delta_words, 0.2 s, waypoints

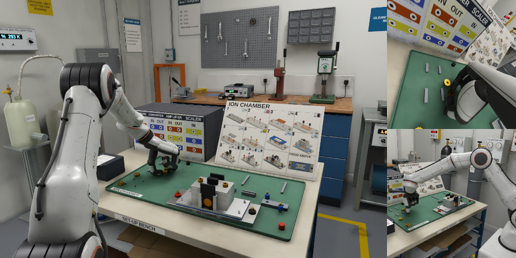R -133 488 1046, 0 100 0, 87 0 49, 6, tips 25 46 154, 26 85 156, 9 62 92, -14 58 83, -30 58 75. Base. Camera 491, -1 27 96, 100 3 0

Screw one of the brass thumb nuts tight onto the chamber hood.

R up 1 close 6t500505498i501495497m500501497r499501497l500501498
